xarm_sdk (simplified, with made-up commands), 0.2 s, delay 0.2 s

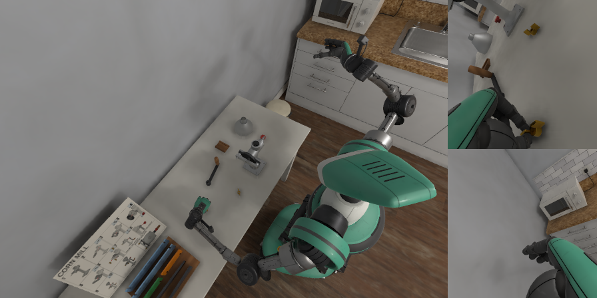R 405 -443 625, 96 6 -27, 6 -100 -2, 96, tips 15 -12 123, 21 106 124, 4 106 125, -13 107 122, -28 104 102. L 561 314 19, 34 2 -94, -8 100 -1, 0, tips 15 -39 124, 17 -53 125, 6 -44 67, -9 -40 59, -21 -39 54. Base. Camera 157 447 1257, 38 -35 -86, -78 -62 -9
right.set_servo_cartesian([404.6, -442.8, 624.7, -174.8, -74.3, -1.5])
right.set_gripper_position(850)
right.move_thumb(14.9, -12.0, 123.1)
right.move_index(21.1, 105.7, 124.2)
right.move_middle(3.9, 106.3, 125.3)
right.move_ring(-12.6, 106.7, 121.6)
right.move_little(-28.2, 104.4, 102.2)
left.set_servo_cartesian([561.4, 313.9, 19.3, -179.6, 20.0, -175.0])
left.set_gripper_position(0)
left.move_thumb(14.7, -39.3, 123.5)
left.move_index(16.9, -53.2, 125.3)
left.move_middle(6.2, -43.8, 67.3)
left.move_ring(-9.4, -39.8, 59.4)
left.move_little(-21.0, -39.5, 53.8)
base.move(0.0, 0.0, 0.0)

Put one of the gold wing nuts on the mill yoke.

right.set_servo_cartesian([404.5, -442.7, 624.7, -174.9, -74.3, -1.5])
left.set_servo_cartesian([560.3, 313.0, 49.6, -177.9, 19.4, -173.9])
left.move_thumb(16.6, -48.6, 120.4)
left.move_index(17.9, -44.1, 121.9)
left.move_middle(6.2, -43.8, 63.9)
left.move_ring(-9.9, -40.3, 57.3)
left.move_little(-20.7, -39.8, 52.0)
base.move(0.0, 0.1, 0.0)
